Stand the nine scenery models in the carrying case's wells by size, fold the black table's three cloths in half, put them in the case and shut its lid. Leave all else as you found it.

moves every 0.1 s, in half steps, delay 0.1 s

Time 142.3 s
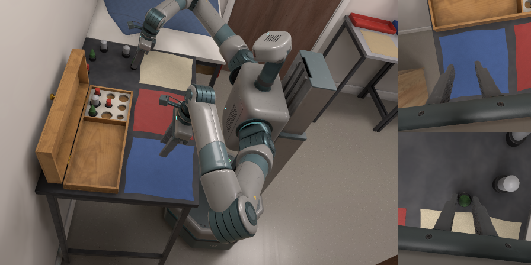C550 R487766544475597500501500600032e548707616 L524729401476597500500500600044e565683322

hold
R502498500500500500496
hold
R500498500500500500496
hold
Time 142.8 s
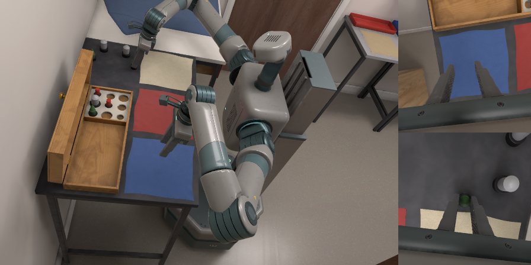C550 R487766544475597500500500600024e548707616 L524729401476597500500500600044e565683322

R502500500500500500496
hold
hold
hold
hold
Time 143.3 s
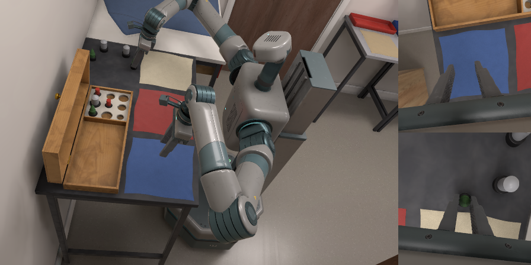C550 R487766544475597500500500600023e548707616 L524729401476597500500500600044e565683322

hold
hold
hold
hold
hold
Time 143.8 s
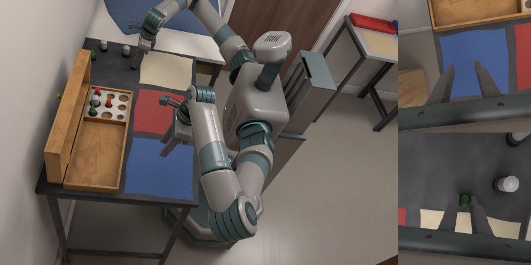C550 R487766544475597500500500600023e548707616 L524729401476597500500500600044e565683322

R502498498
R502490498
R502478498
R500458498500498500500
R499442494
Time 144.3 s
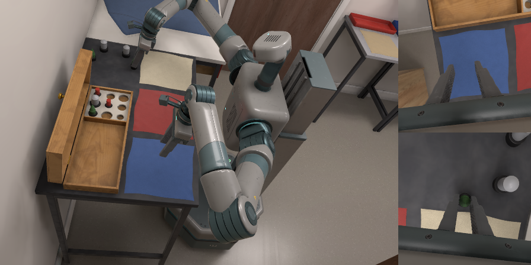C550 R487765544476597500501500600023e548707616 L523729401476597500500500600044e565683322

R495436476
R487440456e469458465
R479458434
R474476419
R472490410
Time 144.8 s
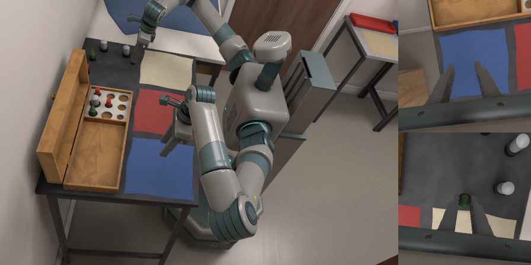C550 R485754539476597500500500600023e543700611 L524729401476597500500500600044e565683322

R470496408
R473498406
R473498406498500502500
R473498406e443484423
R470498408e447484421
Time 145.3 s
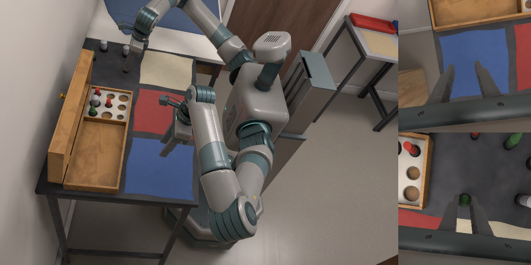C550 R479753520476597500500500600023e530696597 L523729401476597500500500600044e565683322

R472498408
R472498410
R473498413
R474498419
R478502428
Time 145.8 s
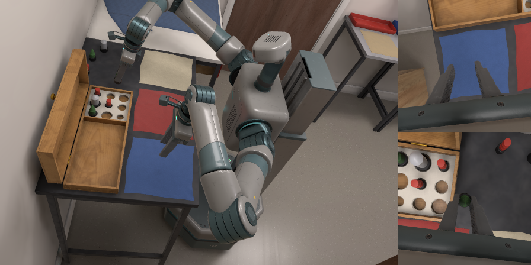C550 R473753501476597500500500600023e520693581 L524729401476597500500500600044e565684322

R483508437
R486520450
R489528463
R494534478
R498534491
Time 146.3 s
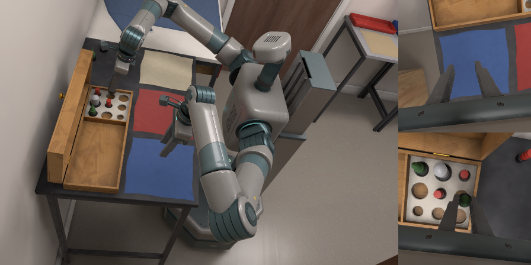C550 R469756489476597500500500600023e514694569 L524729401476597500500500600044e565684322

R500532498
R502530500e496512499
R502522500
R502516500
hold
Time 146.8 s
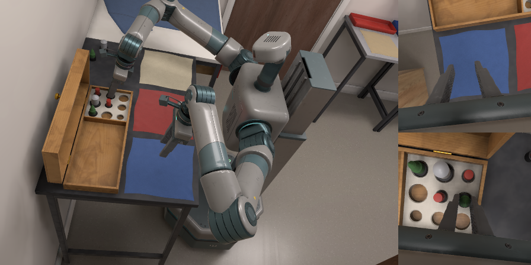C550 R468762487475597500500500600023e512697568 L524729401476597500500500600044e565684322

hold
hold
hold
hold
hold
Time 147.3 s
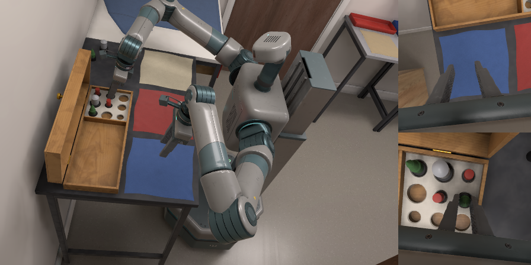C550 R468764487475597500500500600023e512697568 L524729401476597500500500600044e565684322

hold
hold
hold
hold
hold
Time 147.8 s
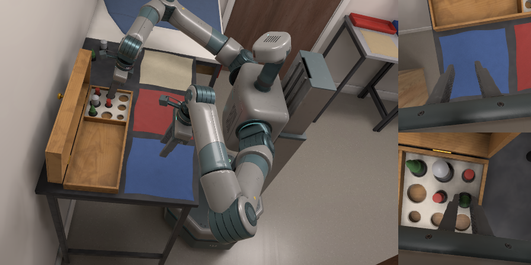C550 R468764487475597500500500600023e512697568 L524729401476597500500500600044e565684322

hold
hold
R502498500500500500510
R502498500500500500507
hold
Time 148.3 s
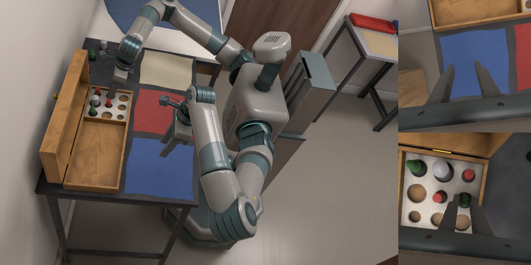C550 R468764487476597500500500600034e512697568 L524729401476597500500500600044e565684322

hold
hold
hold
hold
hold
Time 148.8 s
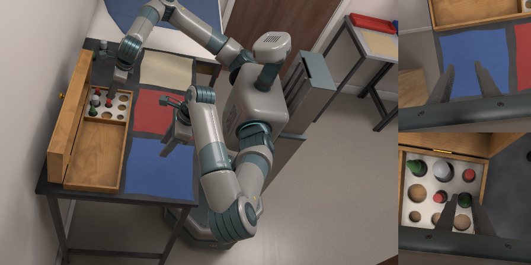C550 R468764487476597500500500600030e512697568 L524729401476597500500500600044e565684322

hold
hold
hold
hold
R504490503
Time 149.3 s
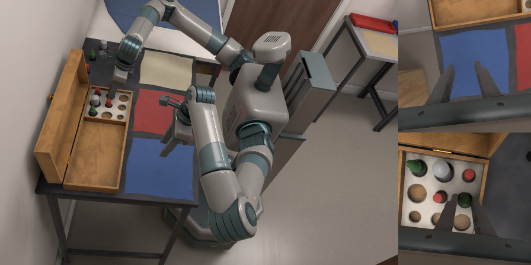C550 R468764487476597500500500600030e512697568 L524729401476597500500500600044e565684322

R508478502
R512458502
R517444506
R518434522
R517436545500500500503
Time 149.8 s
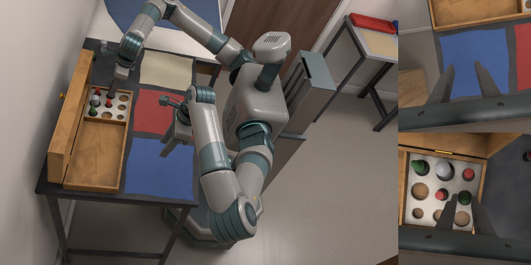C550 R470759487475597500500500600030e513695568 L524729401476597500500500600044e565684322

R514452579 L502498502
R511474604500500500503
R509490622e550512601
R508498628e554518601
R508500628500500500500e561518601
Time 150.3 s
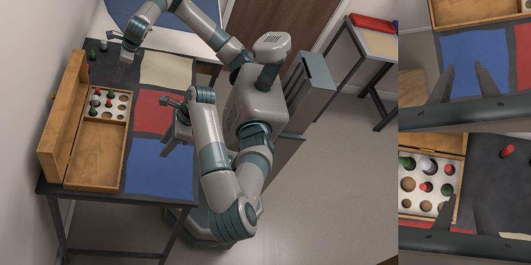C550 R472750502475597500500500600036e520692581 L523729401476597500500500600044e565684322

R510500629500500500505
R510500629
R510500629500500500503
R508500628
R508500626
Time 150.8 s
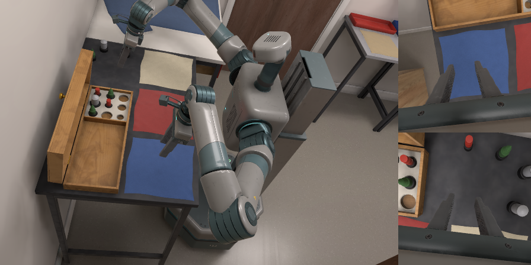C550 R473750528475597499499501600044e534697601 L524729401476597500500500600044e565684322

R507500622e566522565
R509500614502500500503
R507500602
R506500587
R506506571
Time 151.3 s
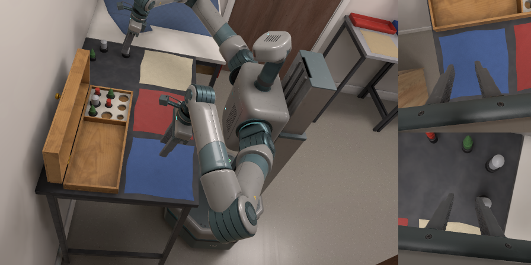C550 R475751552475597499499501600047e547702615 L524729401476597500500500600044e565683322

R505512556
R504516540
R502516527
R503510515
hold
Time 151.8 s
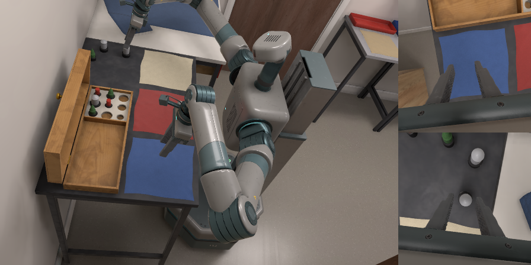C550 R475753564475597499499501600047e554706620 L523729401476597500500500600044e565683322

hold
hold
hold
hold
R500498498
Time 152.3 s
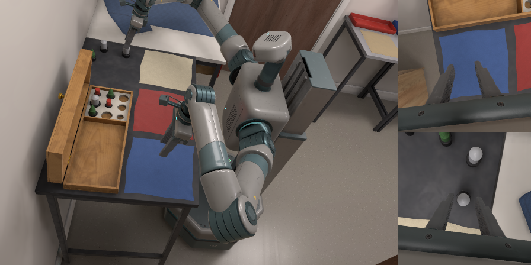C550 R475754565475597500499500600047e554706621 L523729401476597500500500600044e565683322

hold
hold
hold
hold
hold
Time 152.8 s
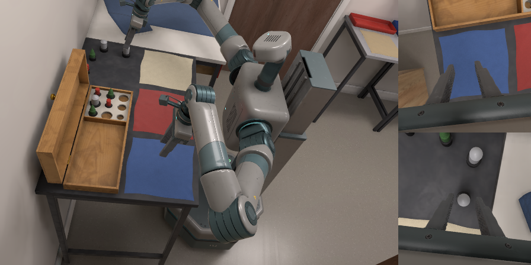C550 R475754564475597500499500600047e554706620 L523729401476597500500500600044e565683322

hold
hold
hold
hold
hold
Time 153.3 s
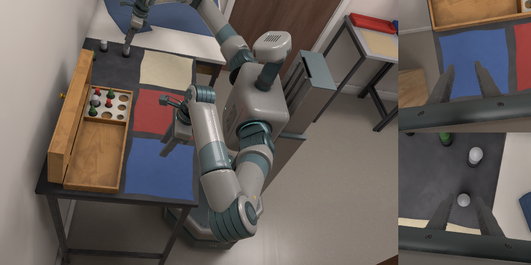C550 R475754564475597500499500600047e554706620 L523729401476597500500500600044e565683322

hold
hold
hold
R502506498
R502516498
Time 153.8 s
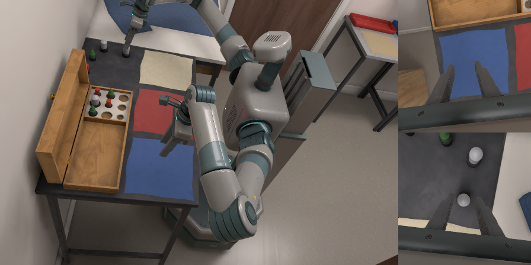C550 R475754564475597500499500600047e554706620 L523729401476597500500500600044e565683322

R502528498500502500500
R502532498
R502532498
R502528498
R502522498
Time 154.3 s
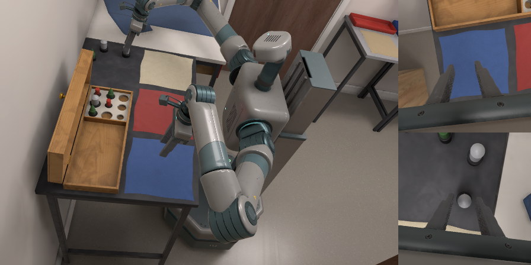C550 R475759564475597500500500600047e554708621 L523729401476597500500500600044e565683322

R502516498
hold
hold
hold
hold
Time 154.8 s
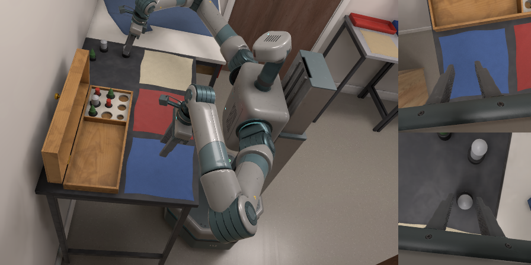C550 R475763564475597500500500600047e554710621 L523729401476597500500500600044e565683322

hold
hold
R502498498500500500496
hold
R502498498500500500496
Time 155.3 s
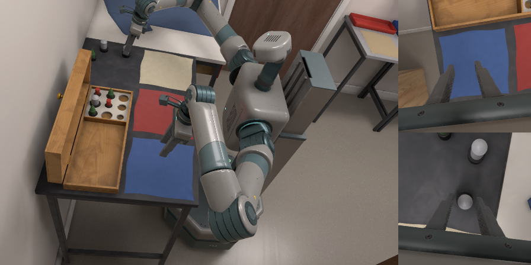C550 R475763564475597500500500600044e554710621 L523729401476597500500500600044e565683322

hold
R502498500500500500496
hold
R502498500500500500496
hold
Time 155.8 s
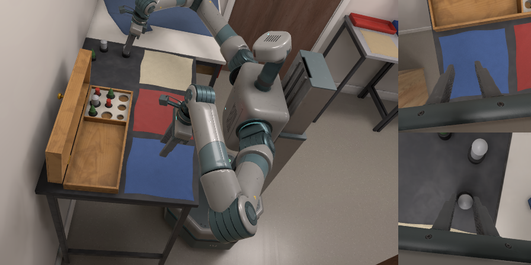C550 R475763564475597500500500600031e554710621 L523729401476597500500500600044e565683322

R502498498500500500496
hold
R502498498500500500496
hold
hold
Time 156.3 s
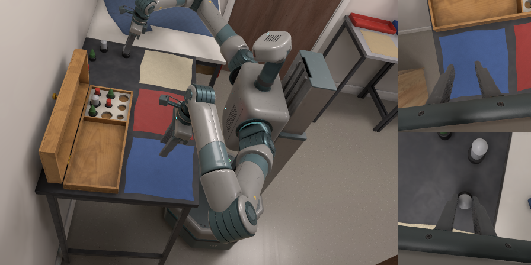C550 R476763564475597500500500600030e554710621 L523729401476597500500500600044e565683322

hold
hold
hold
hold
hold
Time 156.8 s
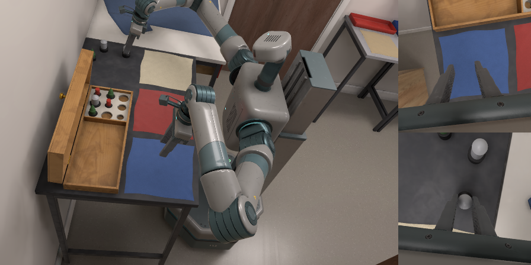C550 R476763564475597500500500600030e554710621 L523729401476597500500500600044e565683322

hold
R500488500e497488495
R500478500
R500458500
R503446495502500500500
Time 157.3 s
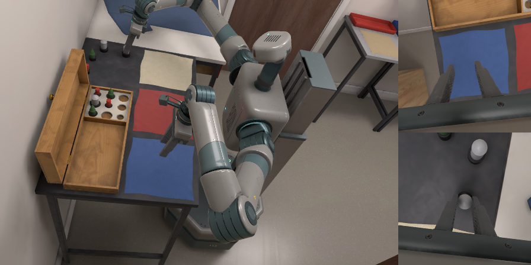C550 R475761564475597500500500600030e554708621 L523729401476597500500500600044e565684322

R505434477
R506436452
R508452422
R511472400
R512488386e440470446
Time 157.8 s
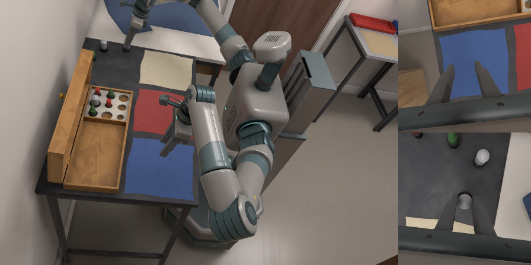C550 R476750558475597500500500600030e550703617 L524729401476597500500500600044e565684322

R511496382e439470442
R513498380e437470438
R513498380e437470431
R513498380
R511500382
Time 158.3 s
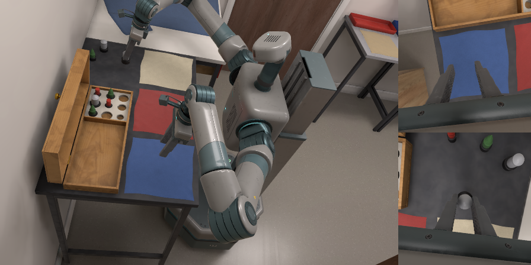C550 R478749534475597501500499600030e538697606 L523729401476597500500500600044e565683322

R511500382
R513498380
R513498380e443476410
R513498380e446476405
R509498381e449478401
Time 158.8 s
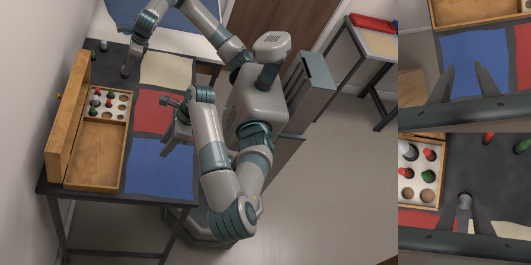C550 R480749510475597501500499600030e526692589 L523729401476597500500500600044e565683322

R507498381e452480398
R504498382
R504498386
R505500391
R501500398
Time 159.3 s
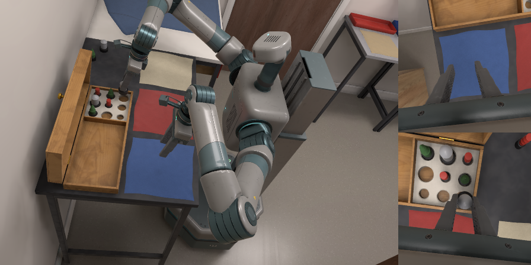C550 R481749486476597501500499600030e516687568 L523729401476597500500500600044e565683322

R493498409
R482498421
R465498435
R453500451
R449506463
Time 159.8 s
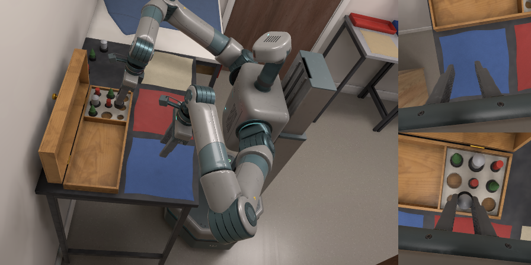C550 R477750466476597501500499600030e510687548 L524729401476597500500500600044e565683322

R453514470
R462524478
R475530484e490518478
R485534493e492518490
R495536497e493518494
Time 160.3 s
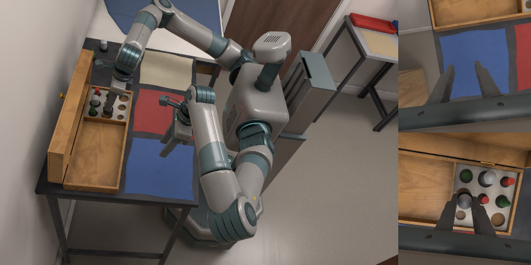C550 R469753461476597501500499600030e508690542 L523729401476597500500500600044e565683323

R500532502
R502526502
R502518502
R504514503
hold
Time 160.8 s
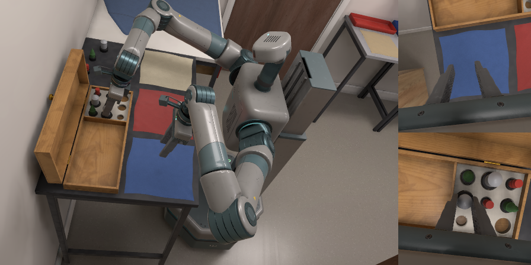C550 R468760460475597501500499600030e507694542 L523729401476597500500500600044e565683322

hold
R502500500
hold
hold
hold
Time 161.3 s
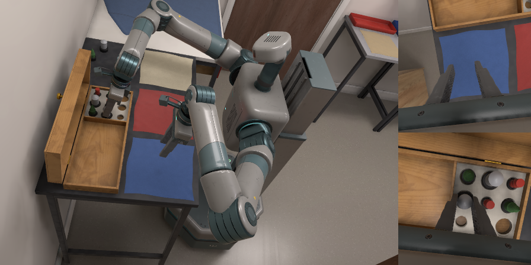C550 R468761460475597501500499600029e507694542 L524729401476597500500500600044e565683322

hold
hold
hold
hold
hold
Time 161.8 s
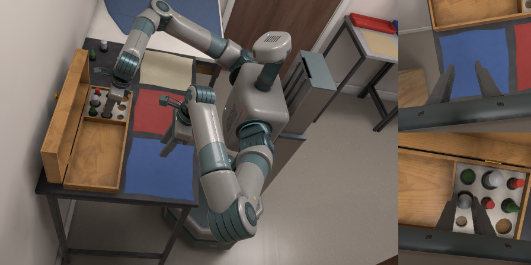C550 R468761460475597501500499600029e507694542 L524729401476597500500500600044e565683322

hold
hold
hold
R502500502500500500510
R502500502500500500509
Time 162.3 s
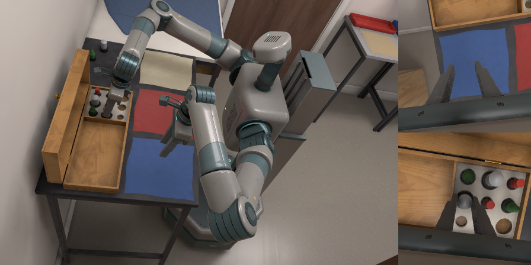C550 R468761460475597501500499600029e507694542 L524729401476597500500500600044e565683322

hold
hold
hold
hold
hold
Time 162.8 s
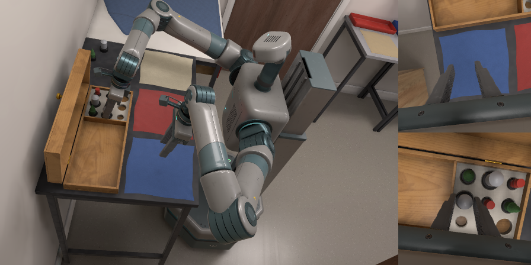C550 R468761460475597501500499600038e507694542 L523729401476597500500500600044e565683322

hold
R502498502
R501498504
hold
hold
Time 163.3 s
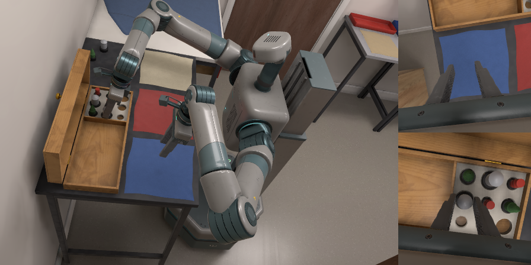C550 R468761460475597501500499600038e507694542 L523729401476597500500500600044e565683322

hold
hold
hold
hold
hold
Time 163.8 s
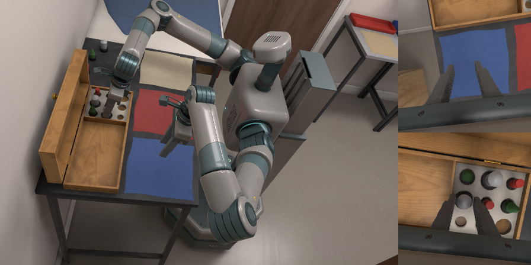C550 R468761461475597501500499600038e507694542 L523729401476597500500500600044e565683322

hold
hold
hold
hold
hold
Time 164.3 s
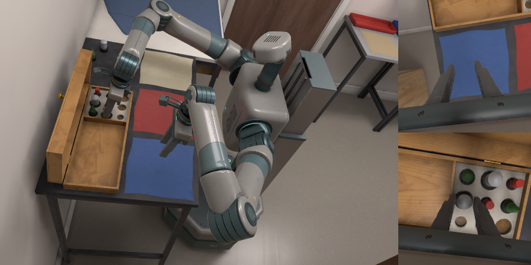C550 R468761461475597501500499600038e507694542 L523729401476597500500500600044e565683322

hold
hold
hold
R506490501
R508478502
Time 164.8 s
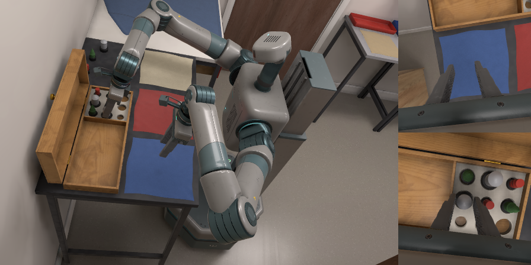C550 R468761461475597501500499600038e507694542 L523729401476597500500500600044e565683322

R514460501498498500500
R515446505
R513438523
R509440547
R500456578
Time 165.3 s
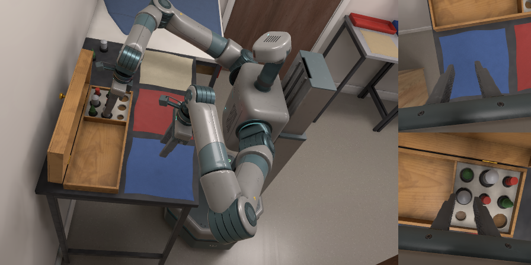C550 R470754461475597500499500600038e508690544 L523729401476597500500500600044e565683322

R493476601
R488490616
R487498622
R489498622e530512600
R489500622e534512599
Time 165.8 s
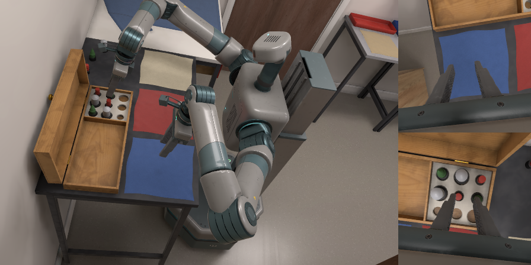C550 R469748480475597499499500600038e513689561 L523729401476597500500500600044e565683322

R488498624e537514596
R486500624e538518592
R486498624e541520588
R487500622500500500503e542520582
R482498615
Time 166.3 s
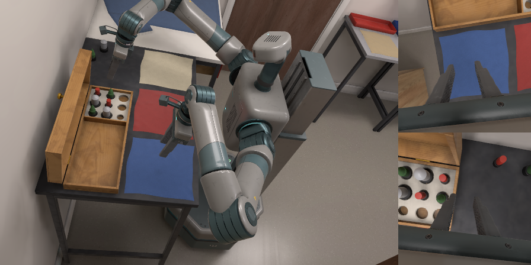C550 R466748505475597499499501600038e520692581 L523729401476597500500500600044e565683322

R472498604
R444500572
R416502540
R399502512
R400502501
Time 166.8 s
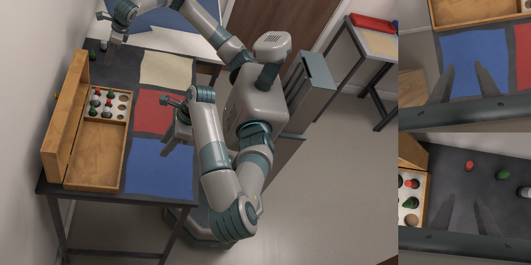C550 R455749524476597499499501600041e523697588 L524729401476597500500500600044e565683322

R415510498
R431520498
R451532498
R468538497
R482534500
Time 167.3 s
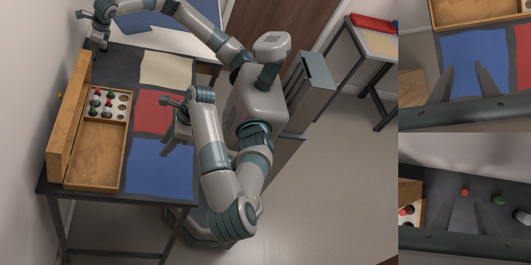C550 R440752523476597499499501600041e518699581 L523729401476597500500500600044e565683322

R490528500
R494516499
R498506500
Re499496496
hold
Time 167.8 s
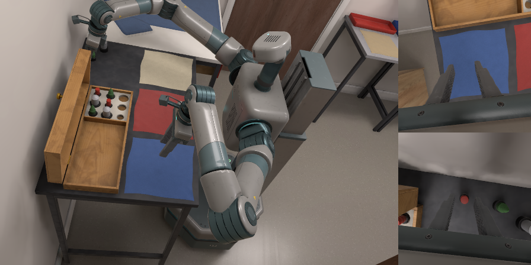C550 R437757523476597499499500600041e517702580 L523729401476597500500500600044e565683322

hold
hold
hold
hold
hold
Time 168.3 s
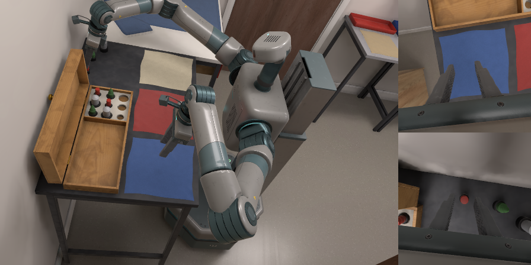C550 R437757523475597499499500600041e517701580 L523729401476597500500500600044e565684322

hold
hold
hold
hold
hold
